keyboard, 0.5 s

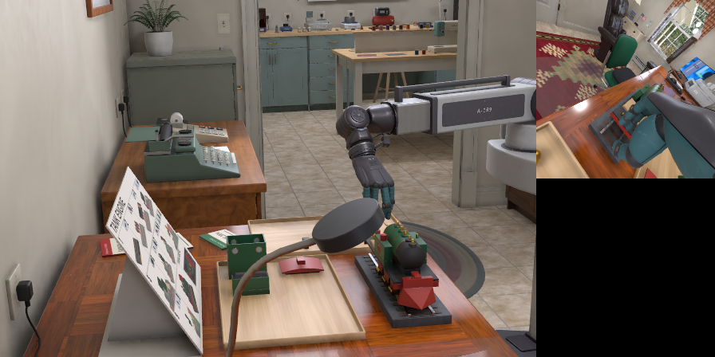R 250 537 1622, -1 100 -1, 38 -1 -93, 25, tips 15 27 122, 24 68 123, 6 67 122, -8 31 78, -18 32 70. Base. Camera 659, -1 26 96, 100 3 0

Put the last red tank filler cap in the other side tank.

> d13 f46 w104 q18
